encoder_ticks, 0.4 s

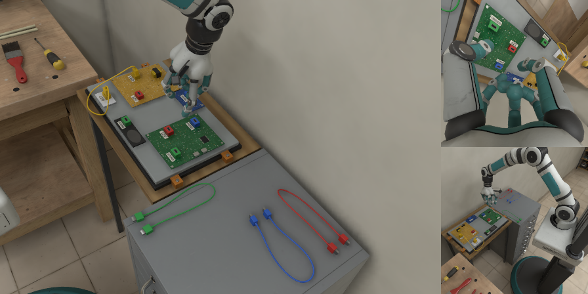R joints 4 41 88 16 61 -74, 628 20 190, -14 24 -96, 49 86 15, 55, tips 0 -66 147, 21 -7 147, -9 -15 109, 14 -19 85, -22 -7 147. Torso joints 811. Base. Camera 124 -575 853, 50 44 -74, 71 -70 6
2094,2519,3044,2225,2742,1208,55,0,-66,147,21,-7,147,-9,-15,109,14,-19,85,-22,-7,147,811,0,0,2048

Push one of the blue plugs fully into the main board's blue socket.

2197,2520,3055,2274,2772,1442,57,0,-66,147,21,-6,147,-13,-18,97,13,-17,93,-22,-7,147,811,0,0,2048
